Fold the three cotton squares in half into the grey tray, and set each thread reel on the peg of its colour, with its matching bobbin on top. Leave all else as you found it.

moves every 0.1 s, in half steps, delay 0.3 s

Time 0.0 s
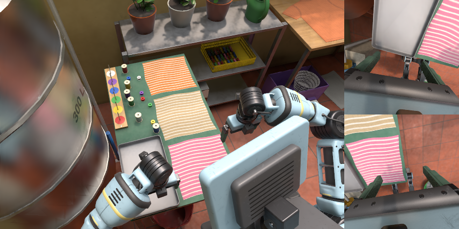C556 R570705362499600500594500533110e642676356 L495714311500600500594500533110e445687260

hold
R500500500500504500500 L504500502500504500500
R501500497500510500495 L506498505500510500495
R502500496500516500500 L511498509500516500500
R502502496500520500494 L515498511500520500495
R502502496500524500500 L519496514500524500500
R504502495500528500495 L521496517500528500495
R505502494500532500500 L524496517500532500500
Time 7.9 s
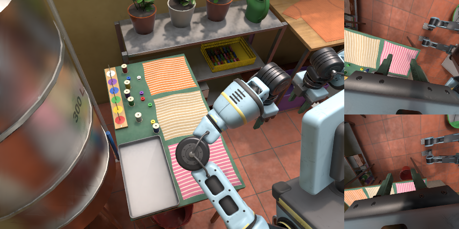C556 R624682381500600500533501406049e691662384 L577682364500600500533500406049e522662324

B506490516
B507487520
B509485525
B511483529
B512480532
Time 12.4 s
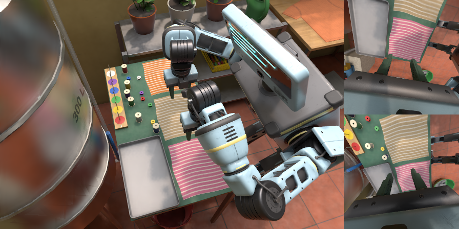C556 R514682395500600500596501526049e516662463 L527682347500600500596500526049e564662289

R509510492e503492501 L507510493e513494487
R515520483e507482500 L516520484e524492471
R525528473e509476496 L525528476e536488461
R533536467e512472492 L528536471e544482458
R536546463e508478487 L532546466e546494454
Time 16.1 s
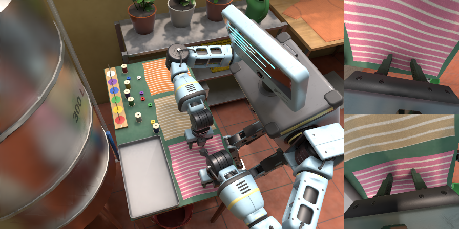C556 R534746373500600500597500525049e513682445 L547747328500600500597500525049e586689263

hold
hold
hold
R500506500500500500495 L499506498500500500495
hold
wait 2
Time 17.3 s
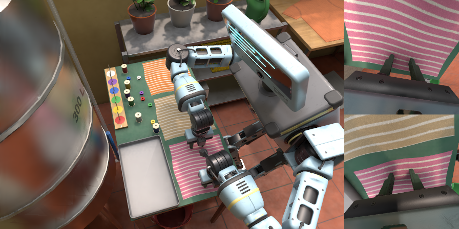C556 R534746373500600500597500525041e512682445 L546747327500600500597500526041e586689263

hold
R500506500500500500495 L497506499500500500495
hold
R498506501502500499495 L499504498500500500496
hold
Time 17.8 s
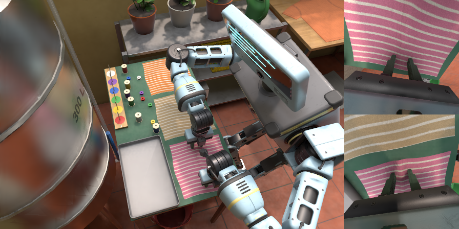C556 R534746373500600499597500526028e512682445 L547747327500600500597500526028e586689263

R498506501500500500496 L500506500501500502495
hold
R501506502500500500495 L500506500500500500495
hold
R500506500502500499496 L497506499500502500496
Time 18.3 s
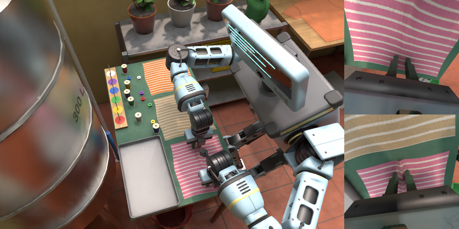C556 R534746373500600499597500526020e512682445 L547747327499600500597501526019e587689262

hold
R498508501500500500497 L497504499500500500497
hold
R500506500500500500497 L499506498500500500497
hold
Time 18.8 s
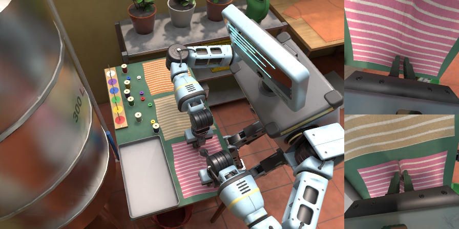C556 R534746372500600500597500526008e512682445 L547747327500600500597500526008e586689263

R498506501
hold
hold
hold
hold
hold
hold
hold
hold
R498508501
hold
R498506501
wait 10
R498508501
hold
R498506501
hold
hold
hold
hold
hold
hold
hold
hold
R498508501
hold
R498506501
hold
hold
hold
hold
hold
hold
R498508501
hold
R498506501
hold
hold
hold
hold
hold
hold
hold
R498508501
hold
R498506501
hold
hold
R498502501 L499498498
R498498501 L500490500500500500530
R500492500 L500482500
R500488500 L500482500500500500540
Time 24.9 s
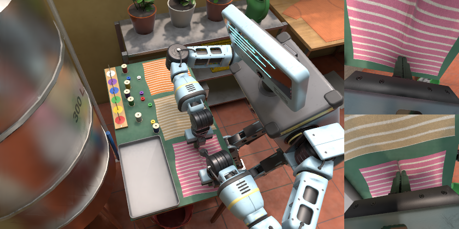C556 R534746373500600500597500526002e512682445 L546747327500600500597500526000e586689263

R500486500 L500486500500500500534
R500486500 L500490500
R500488500
R500492500 L500498500
R500496500
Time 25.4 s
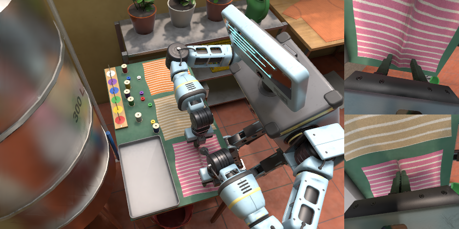C556 R534743373500600500597500526002e513681446 L546743327500600500597500526055e587687263

hold
hold
L500502500
L501510502
L503518501
L504520499
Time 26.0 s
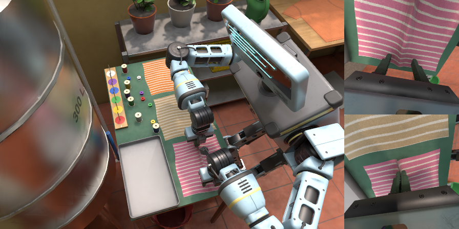C556 R534742373500600500597500526002e513680446 L546743327500600500597500526055e587687263

L504518499
L503514501
L501510502
L501508502
hold
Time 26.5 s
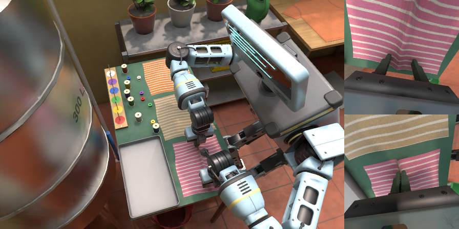C556 R534742373500600500597500526002e513680446 L547747327500600500597500526055e587690262

hold
L501506502500500500494
hold
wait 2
L498506501503500501496
hold
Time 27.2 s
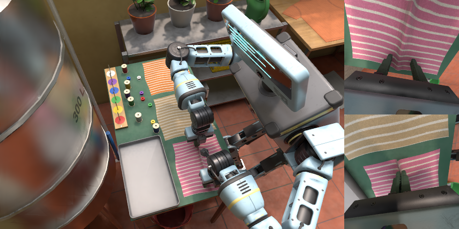C556 R534742373500600500597500526002e513680446 L547747328500600499597500526049e587690263

L500506500500500500495
hold
L500508500500500500495
hold
L500506500500500500495
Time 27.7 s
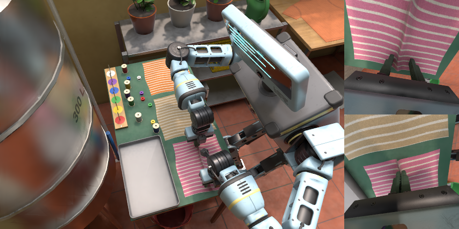C556 R534742373500600500597500526002e513680446 L547747328500600500597500526041e587690262

hold
L499506498500500500495
hold
L500506500501500502496
hold
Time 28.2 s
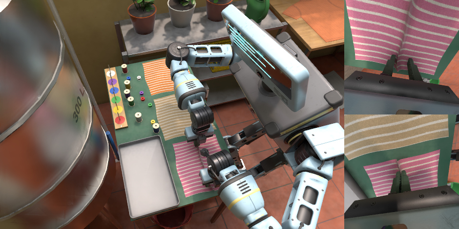C556 R534742373500600500597500526002e513680446 L547747328500600499597500526028e587690262

L499506498500500500495
hold
L497506499500500500495
hold
L499506498500500500495
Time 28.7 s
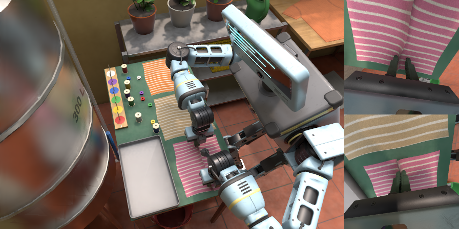C556 R534742373500600500597500526002e513680446 L548747328500600500597500526020e587690262

hold
L500506500500500500496
hold
L503508501502500499497
hold
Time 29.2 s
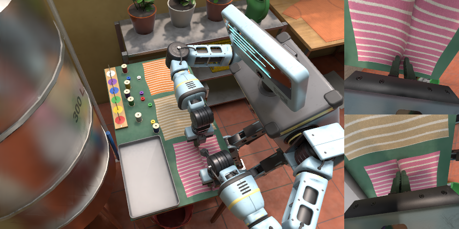C556 R534742373500600500597500526002e513680446 L547747328500600499597500526008e587690262

L503506501
hold
hold
hold
hold
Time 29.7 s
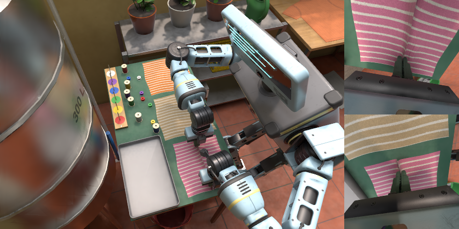C556 R534742373500600500597500526002e513680446 L547747327500600500597500526002e587690262

L503508501
hold
hold
L503506501
hold
hold
hold
hold
L503508501
hold
L503506501
hold
hold
hold
hold
L503508501
hold
L503506501
hold
hold
hold
hold
hold
L503508501
hold
L503506501
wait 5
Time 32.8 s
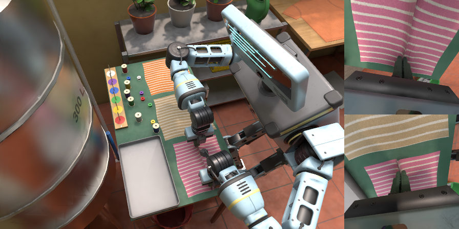C556 R534742373500600500597500526002e513680446 L547747327500600500597500526002e587690262

L503508501
hold
L503506501
hold
hold
hold
hold
hold
L503508501
hold
L503506501
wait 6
L503508501
hold
hold
R500496500 L503500501
R500492500 L503490501
R500486500 L503478501
R500482500 L503470501
R500476500502498499500 L500464500
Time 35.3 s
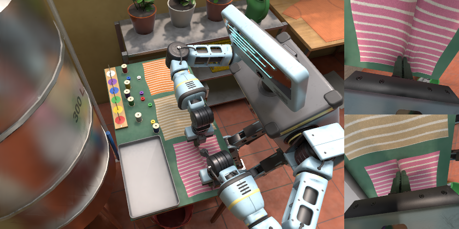C556 R534741373500600500597500526002e513680446 L547746328500600500597500526002e587690262

R500472500 L497460499
R500468500 L500456500
R498464501 L500456500
R497458499 L498454501e498474504
R497456499 L497454499499498498500e496470505
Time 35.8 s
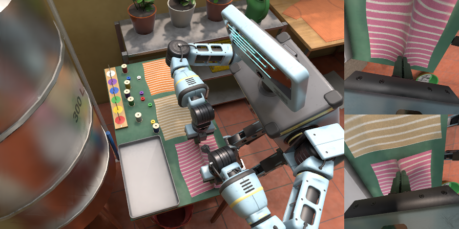C556 R534734373500600500596500527002e513676446 L547736328500600500597500526002e587685262

R497454499 L497454499
R496454501 L497456499500500500500
R494454499 L496458501
R494460499 L494462499
R490466500501500502500 L490466500
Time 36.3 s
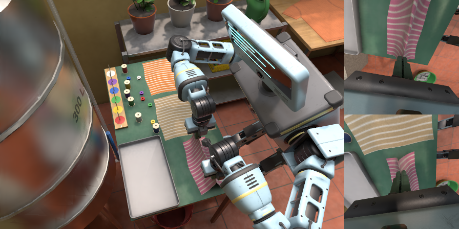C556 R533722373500600500596500527002e514670447 L546724328500600500596500527002e587679263

R486470497499500503500e506480501 L486470500498500501500
R479472495499500503500e506480501 L479474498499500503500
R472474495499500503500 L474474494499500503500
R467476494499500503500 L468476493499500503500
R461478493 L462476494499498503500
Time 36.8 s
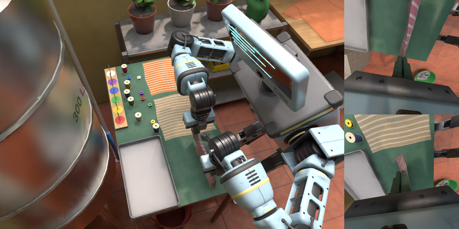C556 R530712372499600500596501527002e516665447 L543714327499600500596501527002e585675265

R457480491499498503500 L457478493498498504500
R454482490 L456482492
R457484491499500503500 L457486491499500503500e488490511
R462488490499500503500 L461488493e488492511
R468494493499500503500 L469492494499500503500e490494510
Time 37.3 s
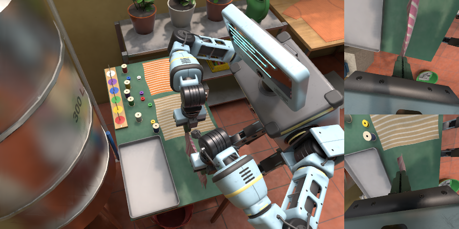C556 R519706370497600500596503527002e516663446 L533708325497600499596503527002e581672268

R475496495 L478496496
L488498496
R497500499
L500500500
hold
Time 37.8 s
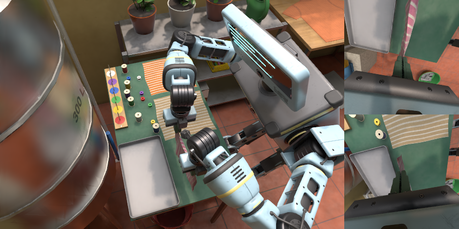C556 R512704368496600499596504527002e517663444 L525706323496600499596505527002e578671271

hold
hold
hold
hold
hold
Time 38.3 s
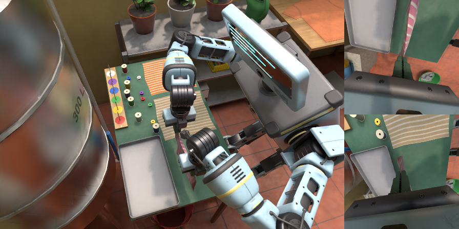C556 R512704368495600499596505527002e517663444 L525706323495600499596505527002e578671271

R492500498498500501500 L492500498
R482500498499500503500 L482500498499500503500
R473500496499500503500 L472500498498500504500
R468500495498500504500 L467500498499500506500
R462500494497500507500 L461500496499500506500
R458502495498498508500 L457500493499500506500
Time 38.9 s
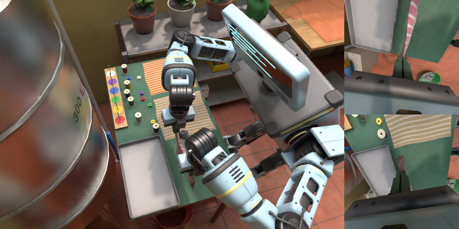C556 R509704368494600499596506527002e517663444 L522706323494600498596506527002e577671272

R452502494498498508500 L451500492497500507500
R448502492497500507500 L447500493498500508500
R447502490497500507500 L446500491498500508500e482492520
R446502489498500508500 L447502490498500508500
R448502487497500509500 L447500490497500509500
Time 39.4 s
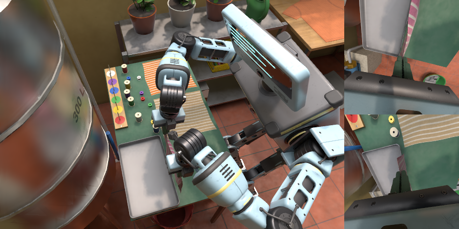C556 R498704366488599497595512528002e517664442 L511706321489599497596511527002e572672276

R449502489497500509500 L447500490497500509500
R446504489497500509500 L446502489498498508500
R447506486497500509500 L447504486497498509500
R445508484498500511500 L445506484496500512500
R445508484496500512500 L444508485496500512500
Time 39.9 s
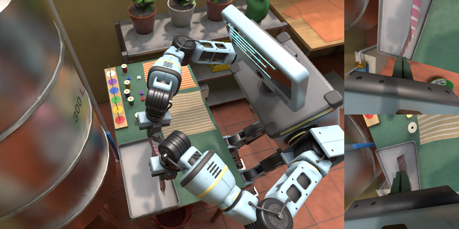C556 R483705363481598494594520527002e517666437 L496706318482598495594519527002e567671281

R448512485496500512500 L448512487498500511500
R451514485496500512500 L452516487498500511500e489504512
R459518487497500509500 L459520489496500512500
R469522490497500509500 L467520491496500512500
R478526493497500509500 L477526494498500508500
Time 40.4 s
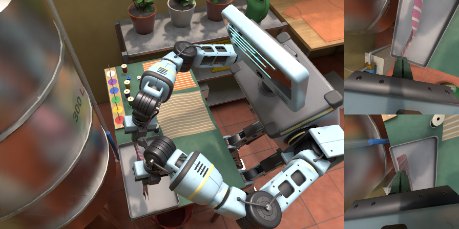C556 R468708359471595492592530526002e518669430 L481709314472596492592529527002e563673286

R482526495498500508500 L482528495498500508500
R486526497497500507500 L488526496
R492522496498500504500 L491520497499500506500
R494510499499500503500 L494510499
R499502498
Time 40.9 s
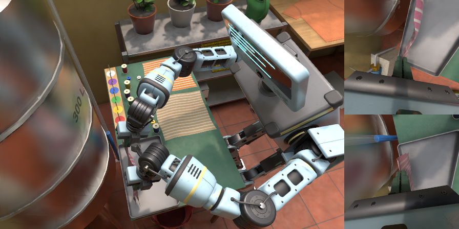C556 R461714357464593490589538526002e518673429 L474716312464593489589538526002e562677286

hold
L500500500
hold
hold
R501504502 L503504501
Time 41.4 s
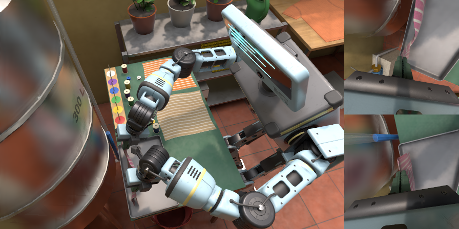C556 R460716357462592489588539525002e518674429 L473718312462592489588539526002e562678286

R504508502 L503508501
R504512502499500503500 L504510499499500503500
R507514503 L506512501
R509516503499500503500 L509516503499500503500
R509518503498500504500 L511520505499500503500
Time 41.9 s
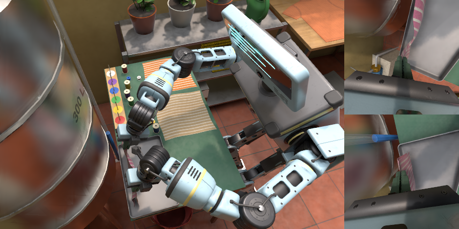C556 R460717357462592489588540525002e517674431 L473719312462592489588539526002e563679285

R511520505498500504500e494498516 L511522502499500503500
R512520504499500503500 L513520501498500504500
R513518505498500504500 L515518504499502506500
R516520506498500504500 L515518504
R516516506499500506500 L515518504499500503500
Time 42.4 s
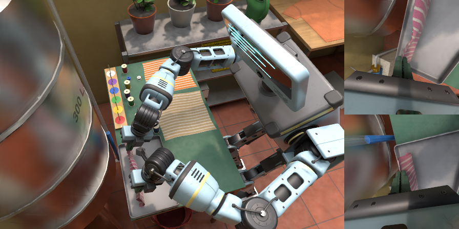C556 R463722358459590488587543525002e516675435 L476724312459591488587542525002e565681281

R518516505 L516516506499500506500
R518516505499500503500 L518516505499500506500
R518516505498500504500 L519516504498500504500
R518516505498500504500 L519516504498500504500e513502487
R519516506499500506500 L518516505498500504500e513502487
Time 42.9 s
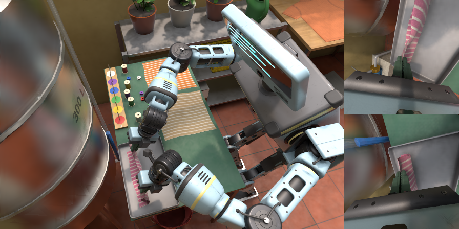C556 R467727359455589487585547524002e514676440 L480728314455588488585547524002e568684277

R519514506 L518514505501500504500e509502492
R518514505498500504500 L518514505501500504500e510504490
R519516504498500504500 L518516505498500504500
R519522506499500503500 L521522505498500504500
R516514506499500503500 L518514505
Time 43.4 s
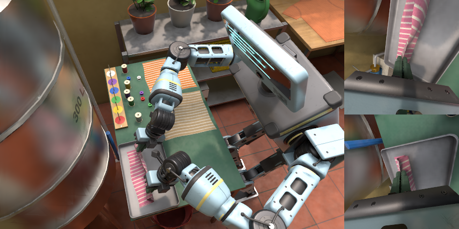C556 R472731361451586486583551524002e513676444 L485732315451586487583551524002e571684274

R518516505499500503500 L518516505499500503500
R518518505499500503500 L518516505
R518518505499500503500 L518518505499500503500
R517516503499500503500 L517518503
R515516504499500503500 L515516504499500503500
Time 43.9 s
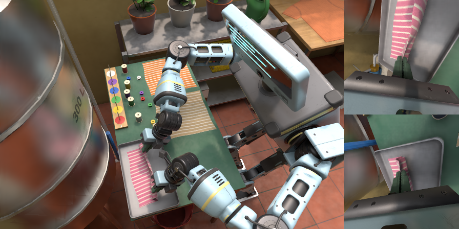C556 R477736362449584485581554523002e513678446 L490737317448584486581554523002e574687272

R515514504 L513514505
R512512504499500503500 L512512504498500501500
R509510503 L510510500
R507508503 L508508502
hold
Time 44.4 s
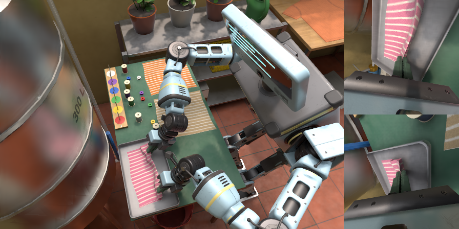C556 R482740363447583484580556523002e513680447 L495742318447583485580555523002e576690270

hold
hold
R503502501 L503500501499498503500
R506502501500500500506 L504500502501498504506
R506500501
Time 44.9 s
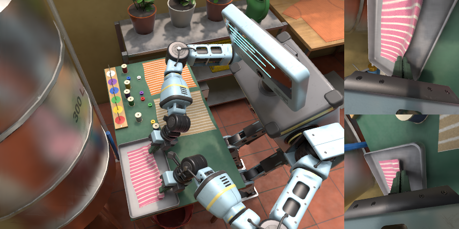C556 R483742364446583484579556523002e513680447 L496743318447583485580556522002e576690270

R503498501500500500506 L503500501500500500506
hold
R501500502500500500506 L503500501500500500506
hold
R503498501 L501498502
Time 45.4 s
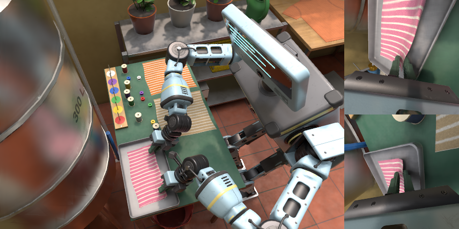C556 R484742364446583484580556523012e512680447 L497743319445582484579557523012e576691269

R506496501 L504496502
R508494502 L507492503
R508492502 L508492502
R508490502500500500503 L509492503500500500503
R512486504 L512486504501500497500
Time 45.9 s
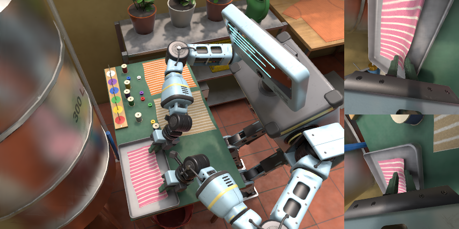C556 R485741364446583484579556523018e512680447 L498742319445582484579557523018e577690269

R515480504501500497500 L517480503
R516476506502500496500 L517478503501500497500
R516476506502500496500 L518478505501500494500
R517478503501500494500e505478504 L517476503501500494500
R516476506501500494507e503480505 L516476506501500494507
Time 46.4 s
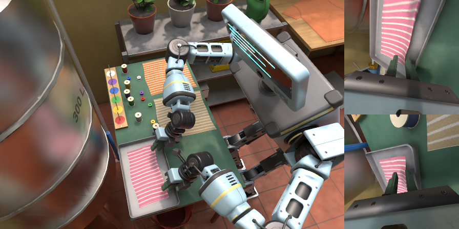C556 R489736365447584485580555523021e513677449 L502738320446583485580556523021e578688268

R517470510504500488500e503482505 L517472510502500489500
R517466515505500482509 L517466515505500482507
R516462516505500479500 L519462516505500479500
R517462518507500478506 L519460516507500478506e487470513
R519460516507500478500 L520460518507502478500e487468513
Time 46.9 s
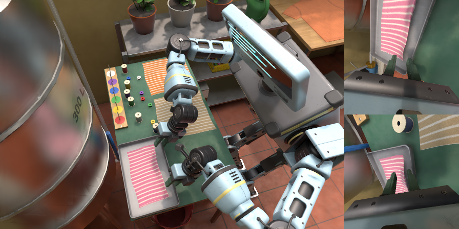C556 R494729368455589487585547525034e514671451 L506730322455588487585547525034e577683269

R516464516506500481500 L519462516505502479500
R508476509504500488500 L510478510
hold
R502500499 L499500498
hold
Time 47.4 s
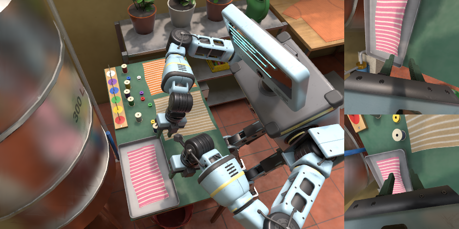C556 R498719372472596492592530527040e514668453 L511721327471595492592531526040e575677272

hold
L500500500
R502500506 L503500505501500497500
R509502516502502499500 L510502515
R516502528501502497504 L516502528501500497504
R522502539501500494500 L523502537501500494500
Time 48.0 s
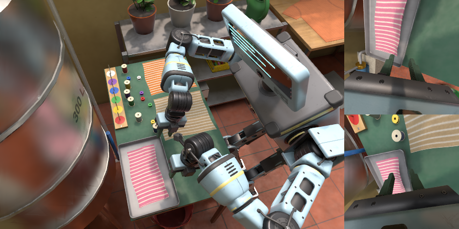C556 R498719372472596492592529527040e514668453 L511721327471595492592530526040e574677272

R526502548503500493503 L527502547502500492504
R528502556503502493500 L530502555502500492500
R531504559502502492504 L529504560502500492503
R529506560502500492500 L529506560502500492500
R527508561503500491503e508500555 L527508561503502491504e475492534
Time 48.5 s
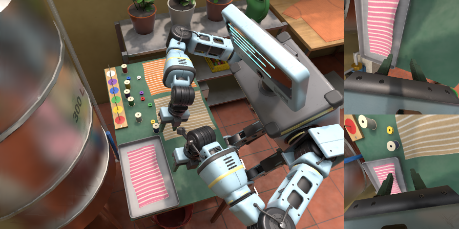C556 R504720382476597493593525526047e514668463 L516721336476597493593525527048e570676277

R525508561504502492500 L525508561503502491500
R520506561503502493504 L522508560502500492503
R517510561502500492500 L517510561502500492500
R516510562503500491500 L516508562503500491503
R513510561503500491500 L513510561504500492500
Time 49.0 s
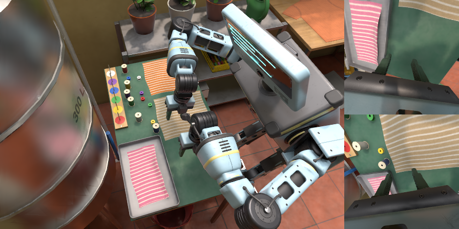C556 R511722398482598496595518526058e517669479 L524723353483598495595517526058e561675287

R510510564502500492503 L510512564503500493500
R508512572503500493500 L507514573503502493500
R504516577503500493500e536514570 L504516577503502493500e472502565
R501520579503502493500e540516569 L503518578503500493500
R500522575503502493503e540520562 L500522575502500492503
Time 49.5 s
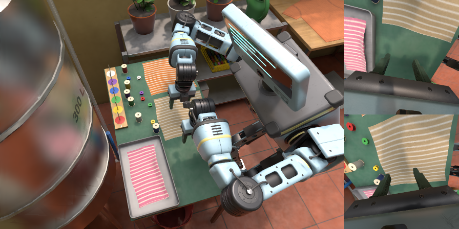C556 R515724416490599497596511526061e523674496 L527726371491600497596510527061e553677301

R500526568503500493500 L500526568502500492500
R500528553502500492500 L500528553503500493500
R500532536502500492500 L500532536504500495500
R501536519 L501536519502500496500
R500540507502500499500 L502540506
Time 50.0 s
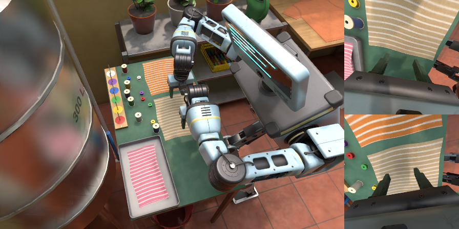C556 R515731436496600499597504526064e533679512 L527732391498600499596502526064e547680318

R500538500 L498538501
R502536499 L499534498
R500524500 L500524500
R500510500
L500502500
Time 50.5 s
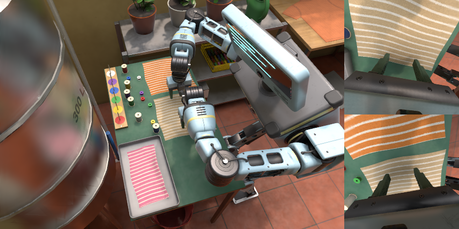C556 R515741439499600500597501525064e534684514 L527742395501600500596499526064e546686321

R500500500
hold
hold
L500500500
R500506500 L497506499
